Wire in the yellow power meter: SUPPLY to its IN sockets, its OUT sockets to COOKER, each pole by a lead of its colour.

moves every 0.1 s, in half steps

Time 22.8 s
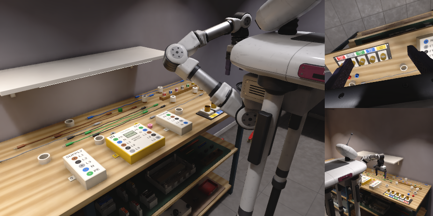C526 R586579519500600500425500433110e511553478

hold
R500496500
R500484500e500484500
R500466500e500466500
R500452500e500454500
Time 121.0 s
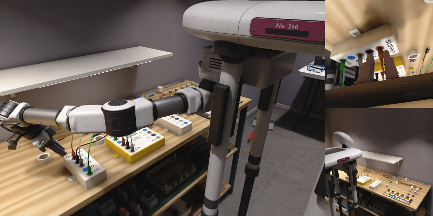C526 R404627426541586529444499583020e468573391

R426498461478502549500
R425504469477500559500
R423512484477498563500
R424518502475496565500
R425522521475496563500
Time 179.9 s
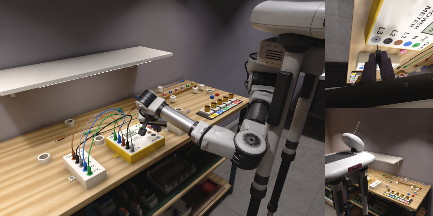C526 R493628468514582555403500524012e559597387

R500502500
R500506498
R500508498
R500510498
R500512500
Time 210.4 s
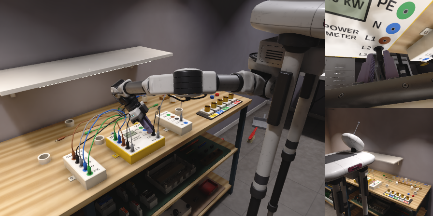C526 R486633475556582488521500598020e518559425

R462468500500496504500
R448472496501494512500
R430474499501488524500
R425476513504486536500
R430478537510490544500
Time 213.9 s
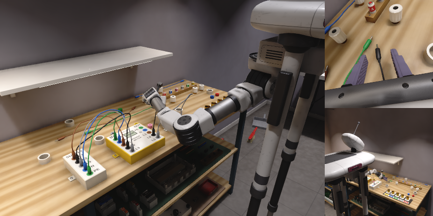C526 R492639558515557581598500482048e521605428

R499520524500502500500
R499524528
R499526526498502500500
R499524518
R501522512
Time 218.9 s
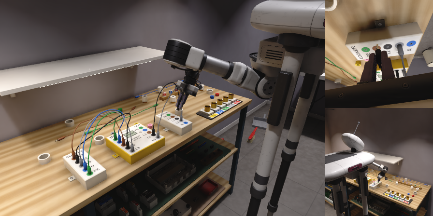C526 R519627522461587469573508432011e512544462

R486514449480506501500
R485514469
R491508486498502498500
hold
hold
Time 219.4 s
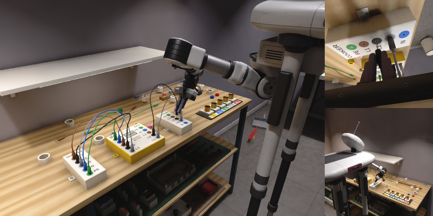C526 R517629513458582460569500428011e512543460

hold
hold
hold
hold
hold
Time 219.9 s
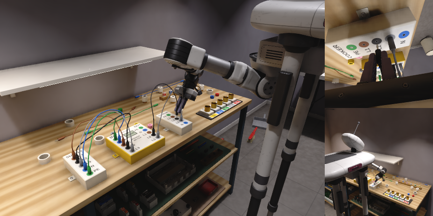C526 R517629513459582460569500428011e512543460

hold
hold
R500504500
R502508502
R502510502
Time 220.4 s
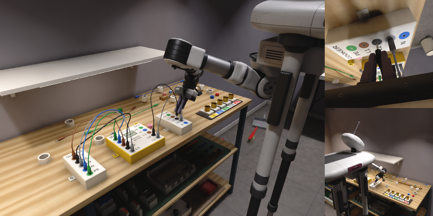C526 R517630513459582460569500428011e512544460

R500510500
R500512500
R500512500
R500512502
R500512502
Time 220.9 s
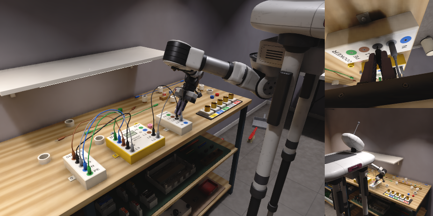C526 R517633513458581460569500428011e511545461

R500514500
R500514500
R500516500
R500518500
R500518500
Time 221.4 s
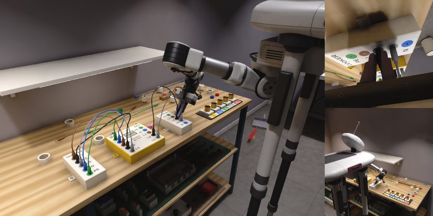C526 R517635513458581459569500428011e511547462

R500520500
R500526500
R498502502500500498500
R500500500
R500500500
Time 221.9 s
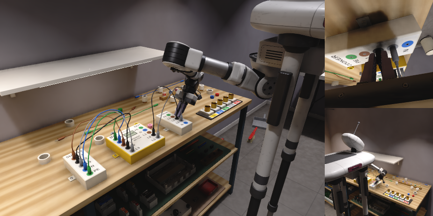C526 R517635513458581459569499428012e511547463

hold
hold
hold
R502498502502500498500
hold
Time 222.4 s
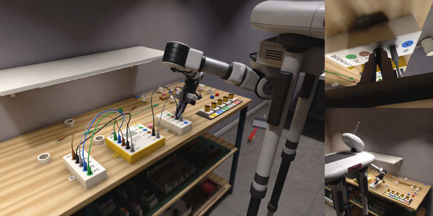C526 R517635513458581460569500428012e511547462

hold
R502498502500500500510
R502498502500500500508
hold
hold
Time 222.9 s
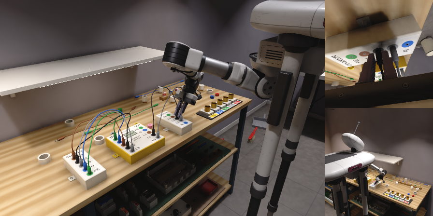C526 R517635513458581460569500428021e511547462

hold
hold
R498500498
hold
R502496502
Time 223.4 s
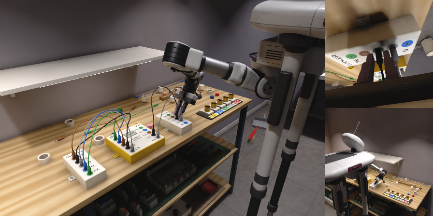C526 R517635513458581460569500428020e511546462

R510482510
R515468517
R509466528502496504500
R496476536506490510500
R470486549515480519500
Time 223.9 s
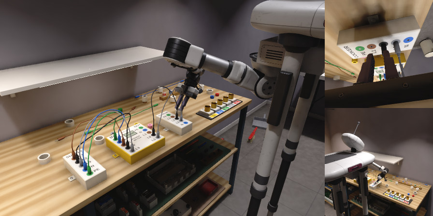C526 R519629519457581460572504430020e512544466

R443494559521472529500
R419498564528466537500
R403502565532462541500
R390504555536462540500
R382504543538462540500
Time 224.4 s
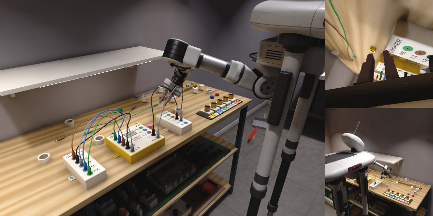C526 R497628535444575464582542461020e512546475

R377504528540464540500
R377504514542466540500
R376504498544466538500
R375506486546468536500e488534466
R375506474546468534500e488538459
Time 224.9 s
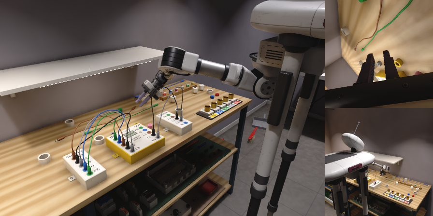C526 R461629537430565471564576514020e509553472

R378506464546470532500
R380504455545470530500
R383504447547470528500
R385504441547470524500
R387504437547470522500
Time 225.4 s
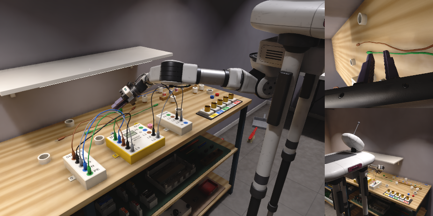C526 R430630524423558475534572561020e507563461

R391504433549468522500
R393506431549468522528
R394506425549468520500
R398506423551470520500
R404508416551468520500
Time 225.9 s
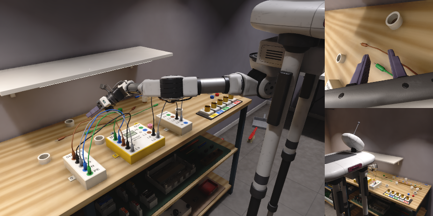C526 R403631505420555476500540592044e507575453

R410510416551468520500
R422516420549472518500
R437522429543476516500
R455530446531482513500
R472534465520488509500
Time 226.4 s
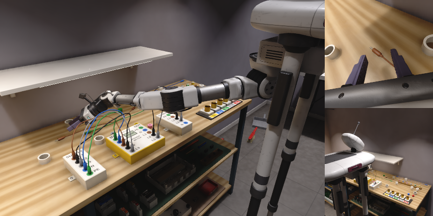C526 R386637487418552477475503597048e508586452

R487524483
R496508494504498502500
hold
hold
R492504498500500500485
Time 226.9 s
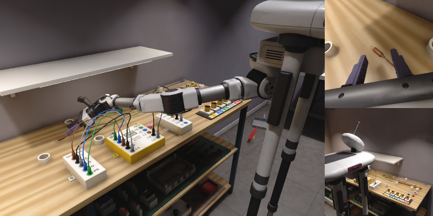C526 R385639485417552478474500596048e509588452

R484508495
R471514489498500500500
R463518488
R469522489
R480522493
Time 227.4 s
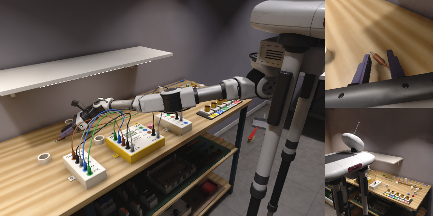C526 R378644483418552477473500596033e508592464

R488520495
R496520496
R498516498
R498510500
R500506500
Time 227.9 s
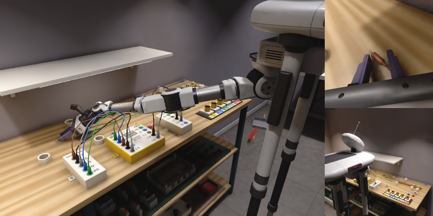C526 R376648482417552477473500596033e509595471

hold
hold
hold
hold
R500504500
R500506500
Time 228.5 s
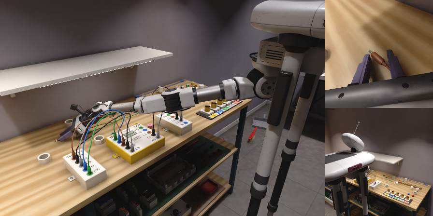C526 R376648482417551477473500596033e509596472

hold
hold
R500506500500500500468
hold
hold
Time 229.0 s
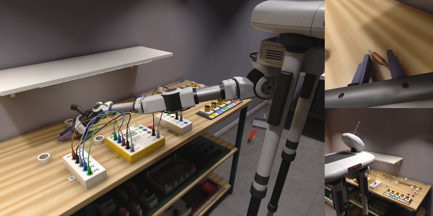C526 R376648482417551477473499596032e509596472

hold
hold
R502506494
hold
hold
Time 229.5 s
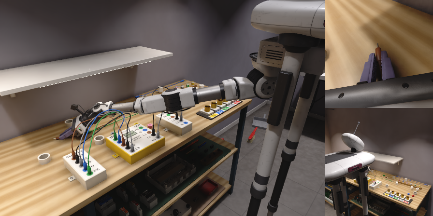C526 R376648483417551478474499597012e509596472

R502502496
R508486502498500500500
R517466513498502502500
R531444529498504506500e492448420
R550438540496504508500e494436424
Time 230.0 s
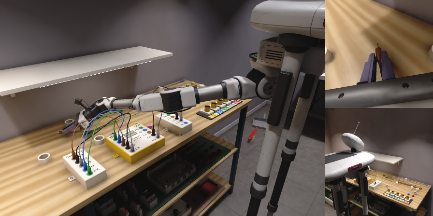C526 R380641486415549478475500597012e508590460

R564438543496506510500e501436426
R572438547497506514500e505446436
R580436540497506516500e506432448
R586440532497506514500e510434451
R591442512497506512500e517438441
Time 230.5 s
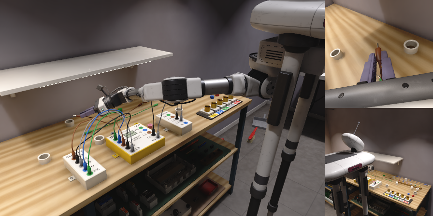C526 R400625496409537481480501598012e509573443

R594446496499506512500
R593446478498506508500
R589448466498506502500
R582446458498506490500e545430430
R574442455497506478500e553428429
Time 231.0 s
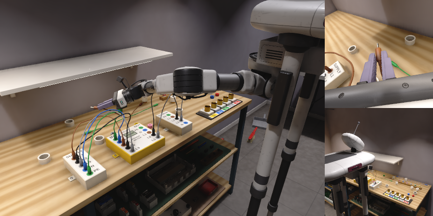C526 R426610489408536487487503599012e518559424

R564442457494508466500e557426439
R558450463494508456500e554436451
R555468475496508448500e538470462
R551486486497508444500e523488475
R550504490497508444500e512490491
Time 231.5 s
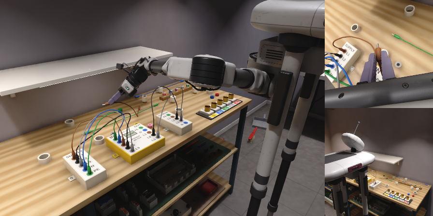C526 R440601482426567490496510599012e530547412

R550518494500506446500
R550530496500504446500
R546538494500500446500
R544546490500498446500
R543550486502498446500
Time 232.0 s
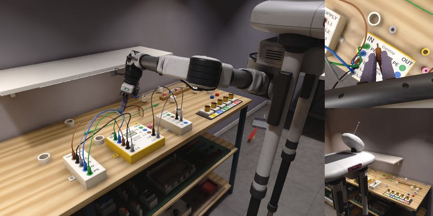C526 R454611480472596492505510599012e528548414

R543552486502498446500
R543550484502496446500
R545546488500496446500
R548538492500498446500
R552530498502498448500
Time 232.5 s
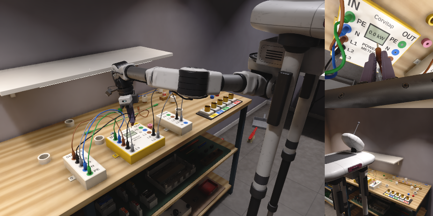C526 R466623477521598493507506600012e521557419

R556524501504498450500
R558520505504498456500e485528517
R556518509504500466500e491508512
R547516512503500478500e498500504
R537514512501500488500
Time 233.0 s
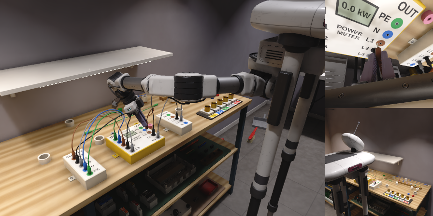C526 R480628479550586496507500600012e518562423

R520510507
hold
R500500500
hold
hold
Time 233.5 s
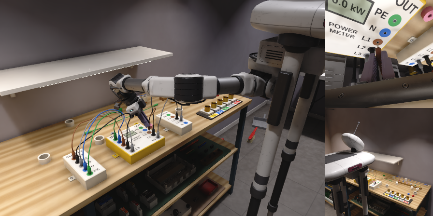C526 R482629479551586496507500600012e518563422

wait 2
R500502502
R500506504
R500508504
R500510502
R500510500
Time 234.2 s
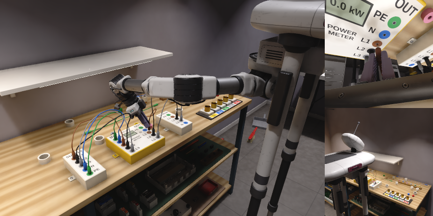C526 R482630480551586496507500600012e518564423

R500512500
R502512500
R502514502
hold
hold
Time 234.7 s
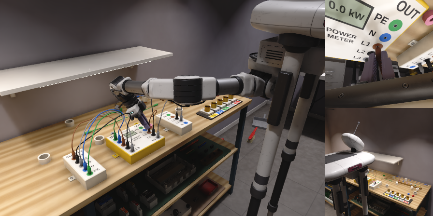C526 R482632480551586496507501600012e518565423

hold
hold
R502510500
R502514500
R502518502
R502522502
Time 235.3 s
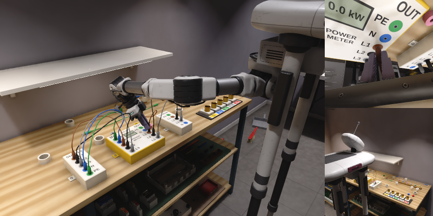C526 R482632480551586496507500600012e518565423

R502524502
R502526500
R502526500
R502530500
R502534502
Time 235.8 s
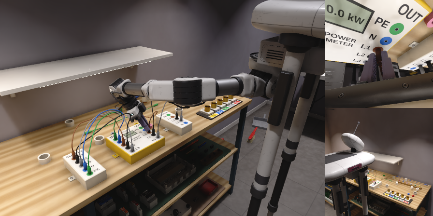C526 R482634480552585496507500600013e517566423

R502536502
R502536502
R500500500500500502500
hold
hold
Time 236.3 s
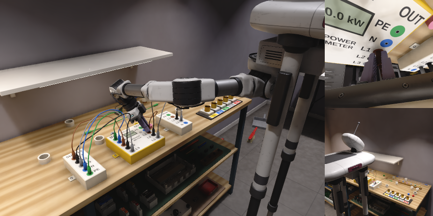C526 R482635480552586496507500600012e518567423

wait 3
R500496502
R500494502
hold
hold
Re500484504
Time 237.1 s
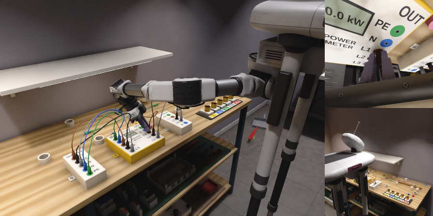C526 R482635480551586496508501600012e518566423

Re499462512
R500494500e499448518
Re499442524
Re499444528
Re499454526
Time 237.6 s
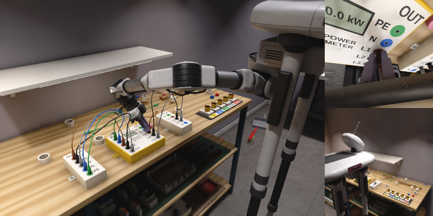C526 R482635480551586496507500600012e517554428

R500494498
hold
hold
R500500500500500500500
hold
hold
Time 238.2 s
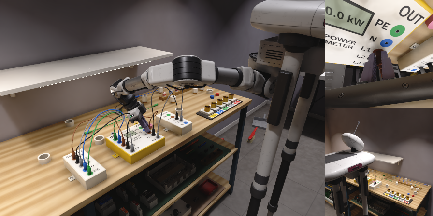C526 R482635480551586496508500600012e517552429

hold
R500500500500500500510
R500500500500500500508
hold
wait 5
R498494500
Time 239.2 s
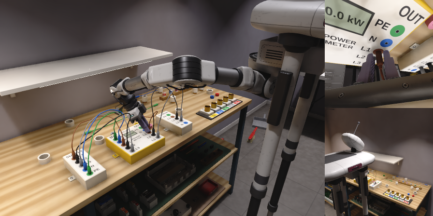C526 R482635480551586496508500600020e517552429

R488474501
R476458499500498500500
R466460496500496502500
R454470496502490508500
R438474503505480520500
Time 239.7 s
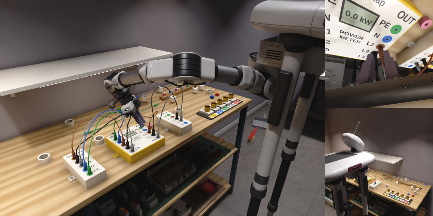C526 R475627480549587499504499600020e517549431

R427476515511472530500
R428476539518474537500
R437478563524480543500
R448482588528490545500
R457488604530500547500
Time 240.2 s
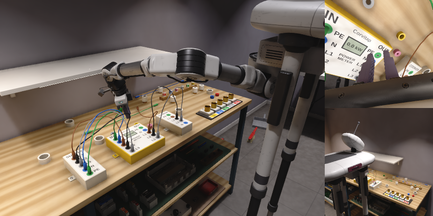C526 R458621492516596522488480597020e520546428

R463496612530510547500
R471504613530518547500
R479510617528526549500
R489512619526534549500
R503510618524544549500
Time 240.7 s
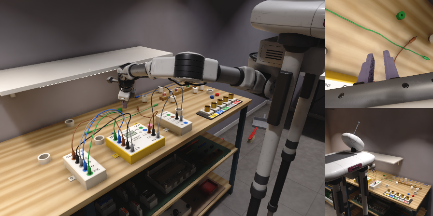C526 R450622522483587546519457588020e518549428

R517510615520552549528
R531510611516558549500
R539512604514562551500
R540516592512568551500
R537524574510568552500
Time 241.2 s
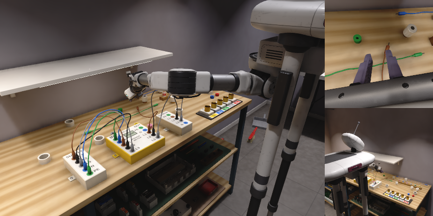C526 R458625549479569569577468555035e514564432

R532538551510560552500
R527548531510550550500
R517554513506534536500
R508548506503518522500
R504528502502508510500
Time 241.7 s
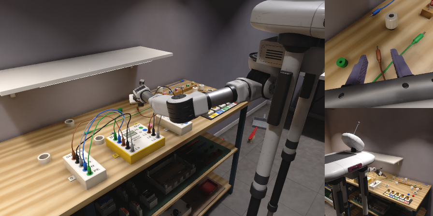C526 R463636557484558580598499520048e514587431

hold
R500500498
hold
R498502502500500500472
R496506508
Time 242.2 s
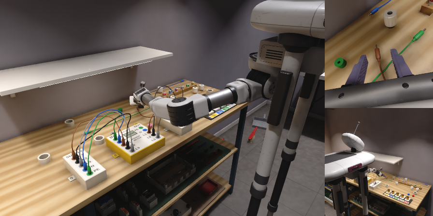C526 R463638557485557581598500519048e515589431

R493514514498498500500
R489522523
R487526529498496500500
R489528525
R491526516
